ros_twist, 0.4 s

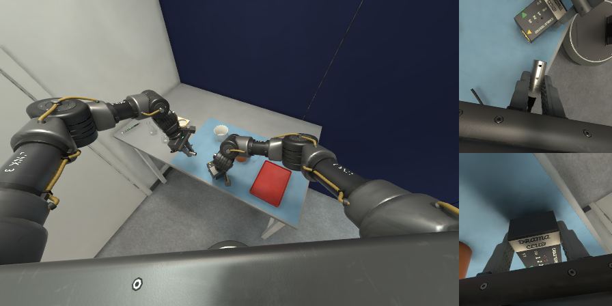R 526 27 863, 26 15 -95, -51 86 0, 60. L 584 161 978, -10 -29 -95, -94 34 0, 17. Base. Camera 124 -4 1586, 59 -4 -81, -6 -100 0

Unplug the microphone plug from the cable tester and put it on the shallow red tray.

right_twist: {linear: {x: 0.001, y: 0.000, z: -0.033}, angular: {x: -0.01, y: 0.00, z: 0.00}}
right_gripper: {position: 0.082}
left_twist: {linear: {x: 0.003, y: -0.046, z: 0.044}, angular: {x: 0.00, y: 0.00, z: 0.51}}
left_gripper: {position: 0.000}
cmd_vel: {linear: {x: 0.000, y: 0.000}, angular: {z: 0.000}}
